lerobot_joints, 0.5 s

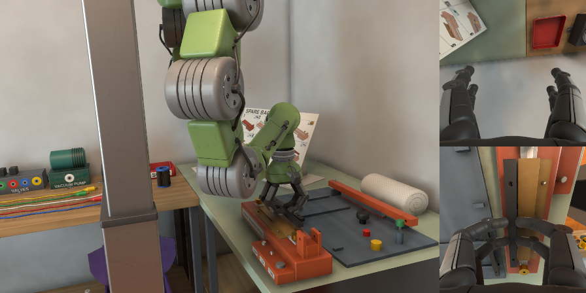R joints -46 -29 40 95 130 134 -3, 283 11 70, 0 0 -100, -100 2 0, 10, tips 19 -13 130, 18 12 130, -18 12 130, -18 -13 131. L joints 80 23 61 38 129 136 42, 185 771 328, 5 25 -97, -99 12 -2, 126, tips 18 74 147, 18 -74 147, -18 -74 147, -18 74 147. Torso joints 813. Base. Camera -116 -852 472, 25 94 -22, 96 -27 -6
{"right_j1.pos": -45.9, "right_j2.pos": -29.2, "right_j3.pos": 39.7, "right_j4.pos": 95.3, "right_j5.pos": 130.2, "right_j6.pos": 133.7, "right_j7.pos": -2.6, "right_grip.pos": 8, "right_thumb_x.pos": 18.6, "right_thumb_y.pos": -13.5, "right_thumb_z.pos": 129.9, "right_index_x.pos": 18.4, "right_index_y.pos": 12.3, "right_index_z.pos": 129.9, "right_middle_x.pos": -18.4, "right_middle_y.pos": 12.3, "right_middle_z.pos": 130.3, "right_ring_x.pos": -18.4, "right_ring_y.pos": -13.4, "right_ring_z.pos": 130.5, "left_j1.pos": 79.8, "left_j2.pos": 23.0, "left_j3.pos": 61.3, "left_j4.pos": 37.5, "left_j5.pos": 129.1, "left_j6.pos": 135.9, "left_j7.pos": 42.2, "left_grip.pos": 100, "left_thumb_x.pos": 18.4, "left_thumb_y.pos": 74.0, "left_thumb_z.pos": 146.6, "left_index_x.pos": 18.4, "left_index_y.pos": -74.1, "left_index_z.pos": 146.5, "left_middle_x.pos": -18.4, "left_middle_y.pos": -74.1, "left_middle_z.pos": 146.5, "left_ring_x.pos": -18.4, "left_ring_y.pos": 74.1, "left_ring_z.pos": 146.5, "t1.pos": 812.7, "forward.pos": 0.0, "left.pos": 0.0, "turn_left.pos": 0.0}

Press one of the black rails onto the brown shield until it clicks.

{"right_j1.pos": -46.0, "right_j2.pos": -29.0, "right_j3.pos": 39.2, "right_j4.pos": 95.3, "right_j5.pos": 130.8, "right_j6.pos": 133.1, "right_j7.pos": -2.1, "right_grip.pos": 0, "right_thumb_x.pos": 18.5, "right_thumb_y.pos": -6.9, "right_thumb_z.pos": 125.1, "right_index_x.pos": 18.4, "right_index_y.pos": 0.2, "right_index_z.pos": 122.9, "right_middle_x.pos": -18.4, "right_middle_y.pos": -0.4, "right_middle_z.pos": 122.1, "right_ring_x.pos": -18.4, "right_ring_y.pos": 1.2, "right_ring_z.pos": 122.2, "left_j1.pos": 79.8, "left_j2.pos": 23.0, "left_j3.pos": 61.2, "left_j4.pos": 37.5, "left_j5.pos": 129.1, "left_j6.pos": 135.9, "left_j7.pos": 42.2, "left_grip.pos": 100, "left_thumb_x.pos": 18.4, "left_thumb_y.pos": 74.0, "left_thumb_z.pos": 146.6, "left_index_x.pos": 18.4, "left_index_y.pos": -74.1, "left_index_z.pos": 146.5, "left_middle_x.pos": -18.4, "left_middle_y.pos": -74.1, "left_middle_z.pos": 146.5, "left_ring_x.pos": -18.4, "left_ring_y.pos": 74.1, "left_ring_z.pos": 146.5, "t1.pos": 812.7, "forward.pos": -0.1, "left.pos": 0.0, "turn_left.pos": 0.0}
